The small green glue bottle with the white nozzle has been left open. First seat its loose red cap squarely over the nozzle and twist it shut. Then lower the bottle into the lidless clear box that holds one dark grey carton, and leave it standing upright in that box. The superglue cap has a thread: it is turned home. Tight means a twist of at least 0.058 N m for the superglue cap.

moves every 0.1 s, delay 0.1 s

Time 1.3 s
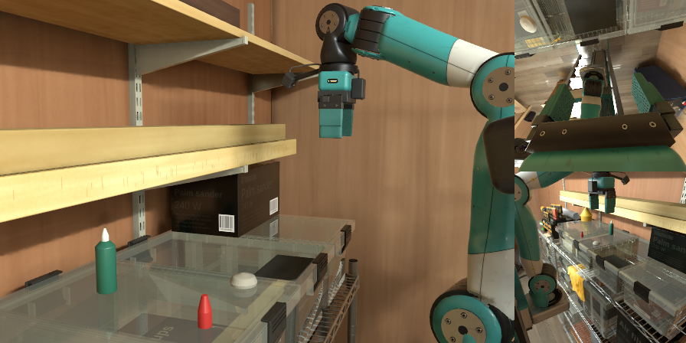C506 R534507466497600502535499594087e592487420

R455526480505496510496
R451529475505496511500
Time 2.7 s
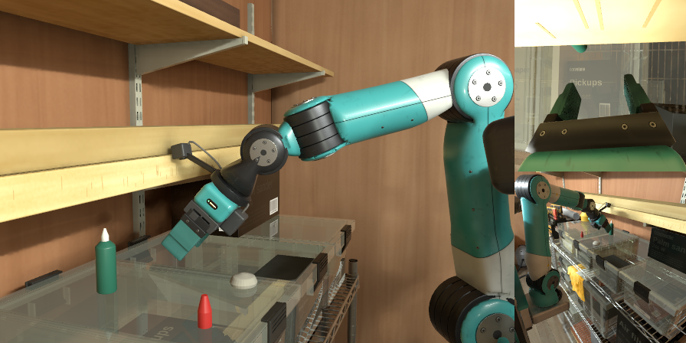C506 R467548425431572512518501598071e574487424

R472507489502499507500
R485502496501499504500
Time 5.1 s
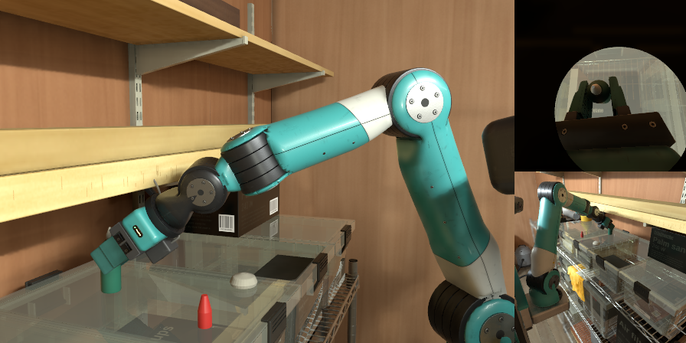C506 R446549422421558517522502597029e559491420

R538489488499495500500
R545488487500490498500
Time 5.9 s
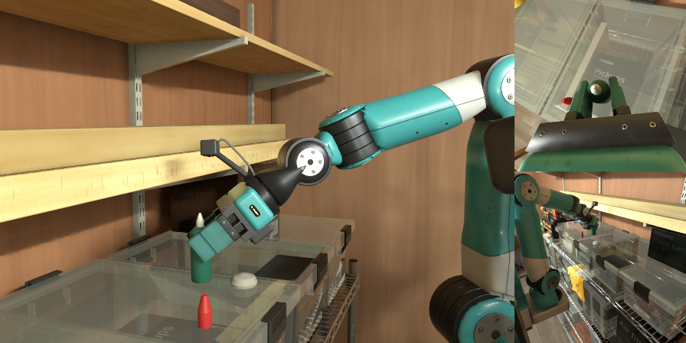C506 R483544412424561477472502596029e595487425

R526516497500479500500
R517514499499486500500
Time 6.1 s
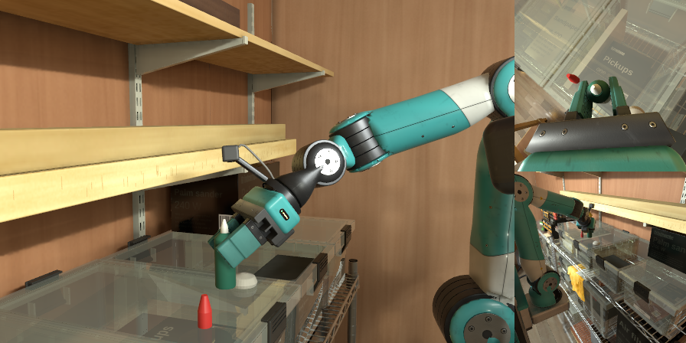C506 R489546411429561466458502591029e595487424

R508509500
R502504501500497500500
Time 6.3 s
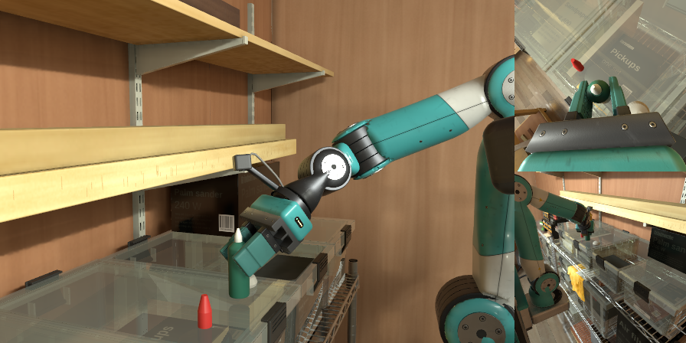C506 R493550411433561457448502585029e593487423

hold
R500500500
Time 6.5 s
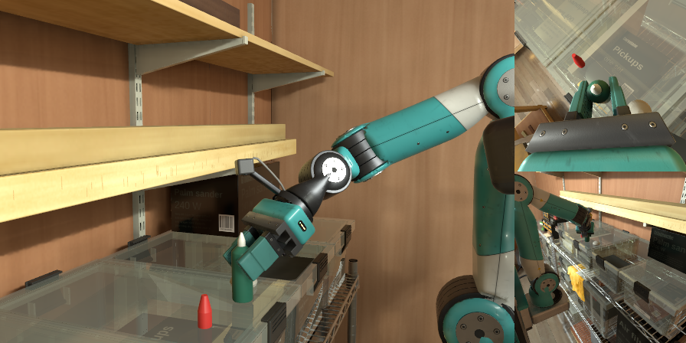C506 R494550411434561457447502585029e593487423

hold
R501500500501500500500
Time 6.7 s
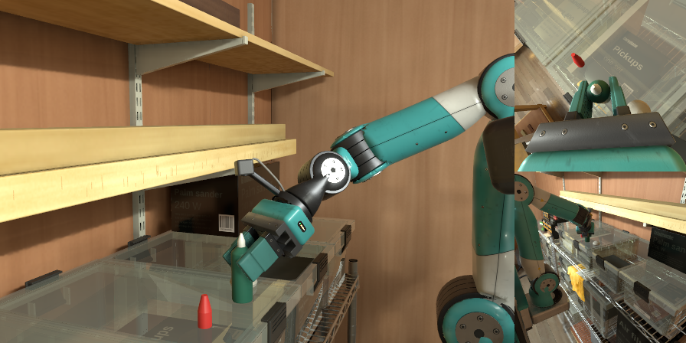C506 R494550411434561457447502584029e593487423

R500501500502500501500
R500502499
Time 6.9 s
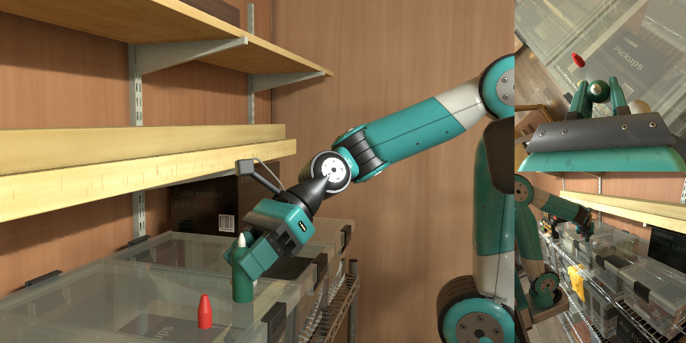C506 R494550411434561457447501584029e593487423

R500503500
R500504500
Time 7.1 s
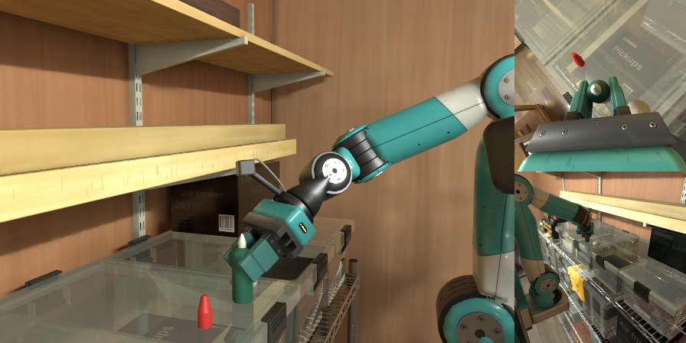C506 R494551411433561458447500584029e593487423

R500500500
hold
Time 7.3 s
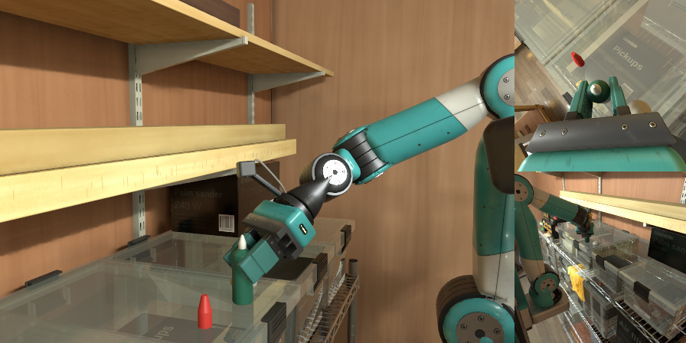C506 R494551411433560457447500585029e593487423

hold
hold
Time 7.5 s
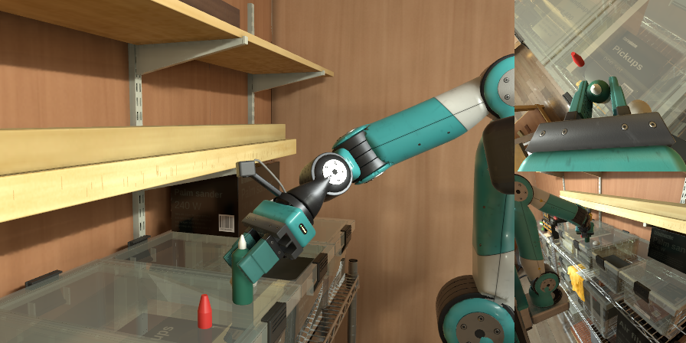C506 R494551411433561458447500585029e593487423

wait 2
R500500500500500500528
hold
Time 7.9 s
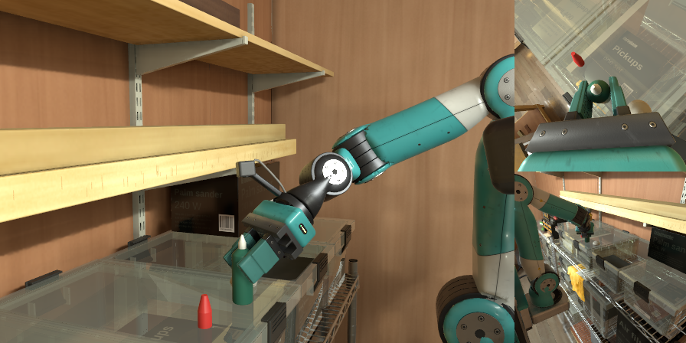C506 R494551411433561458447500585030e593487423

hold
hold
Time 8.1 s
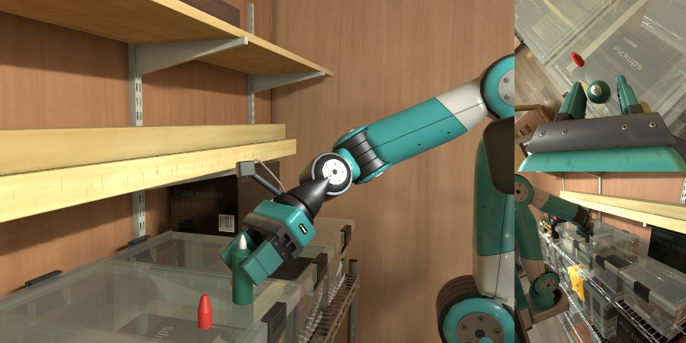C506 R494551411433561458447500585057e593487423

R500498500
R496491497505496499500
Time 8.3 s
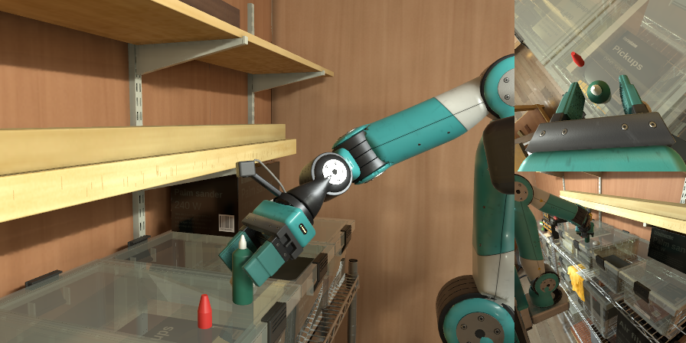C506 R494551411433561458447500585057e593487423

R492482493511492499500
R489475486517488498500
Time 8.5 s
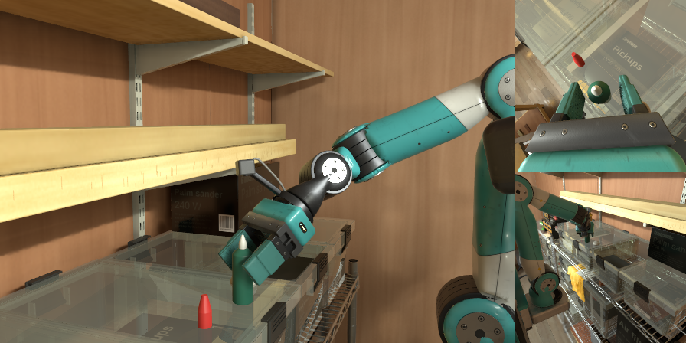C506 R493548410435563458444497582057e593487423

R489473482522484497500
R488478478527479497500
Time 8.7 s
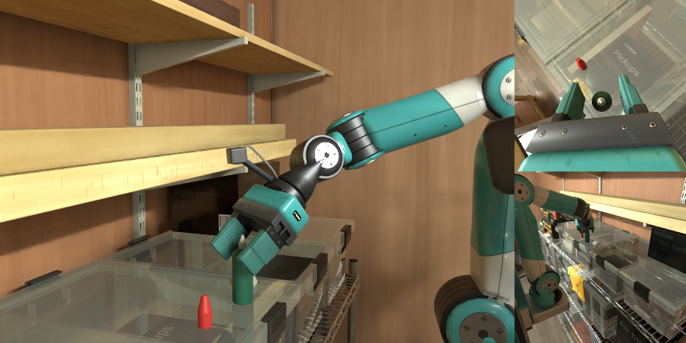C506 R491543407440570461436487576057e593487424

R489486477531475497500
R492496478531472496500
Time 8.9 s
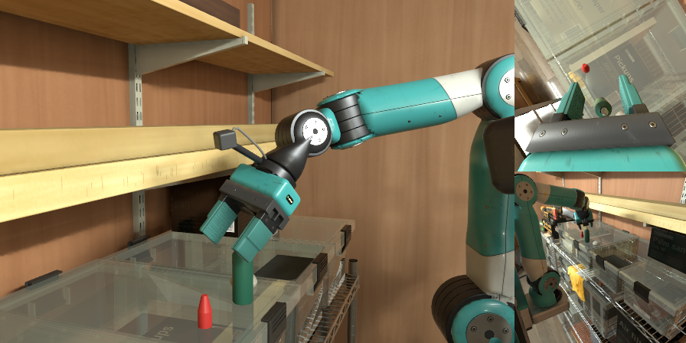C506 R488539403447578467425475560057e588486426

R494503482529471495500
R495509485527468493500
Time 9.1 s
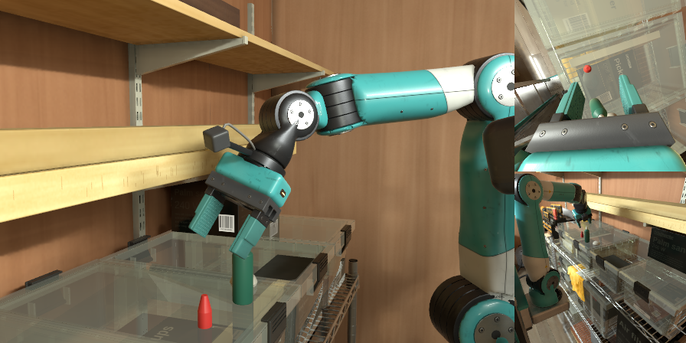C506 R487539399456586475414466538057e583486425

R496511487525466490500
R497513489522465488500
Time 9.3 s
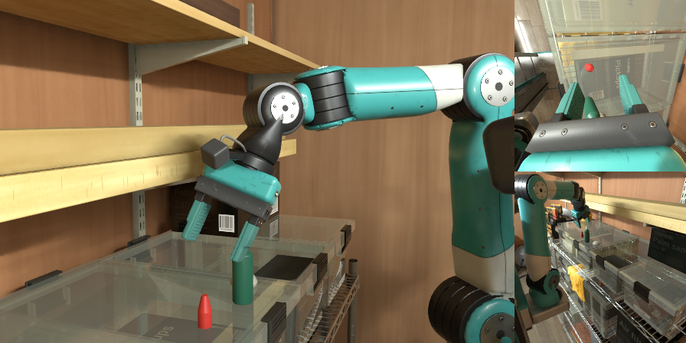C506 R486541396466592483406467510057e576487423

R498514491519464486497
R498515494514466486500
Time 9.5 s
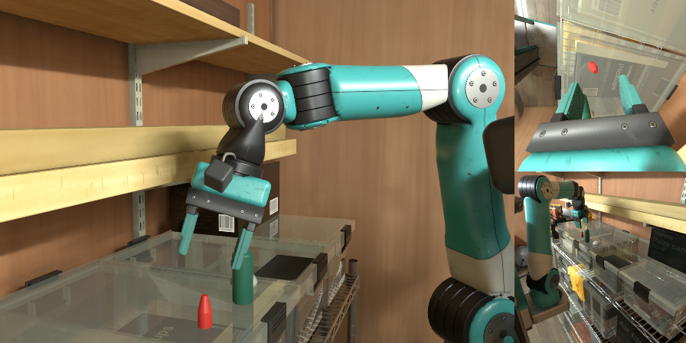C506 R485543394478597491405476482057e569488421

R498515495510467486500
R498511498506475489500
